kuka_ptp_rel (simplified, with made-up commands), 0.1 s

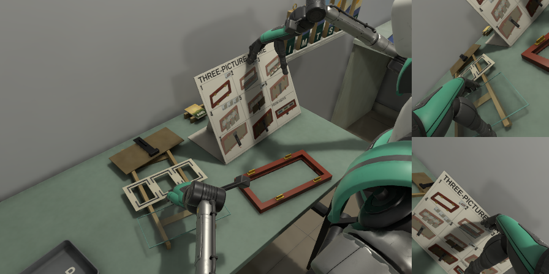R joints 36 64 -13 119 58 -86 32, 490 -312 235, 0 1 -100, 100 0 0, 96, tips 15 -12 123, 21 106 124, 4 106 125, -12 107 122, -28 104 102. L joints 42 59 -62 120 37 -52 36, 447 139 21, 2 -2 -100, -88 47 -3, 96, tips 15 13 123, 21 -106 124, 4 -107 125, -12 -107 121, -28 -103 103. Torso joints 268. Base. Camera 102 569 743, 44 -63 -64, -82 -58 0

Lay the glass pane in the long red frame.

L: GRIP(86.4)
L: SET_thumb({thumb_x 0.0, thumb_y 2.3, thumb_z -0.8})
L: SET_index({index_x 0.0, index_y 2.8, index_z -0.7})
L: SET_middle({middle_x 0.0, middle_y 3.6, middle_z -1.0})
L: SET_ring({ring_x 0.0, ring_y 3.4, ring_z 0.2})
